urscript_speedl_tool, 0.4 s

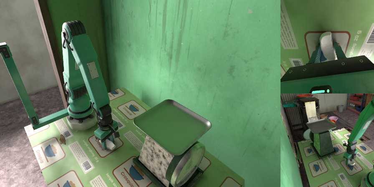R -156 755 632, 0 100 0, -59 0 -80, 43. Camera 768, 0 58 82, 100 -1 0

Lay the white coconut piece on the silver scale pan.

speedl(in_tool([0.002, -0.001, -0.047, 0.00, 0.00, 0.00]), a=5)
rq_move(169)
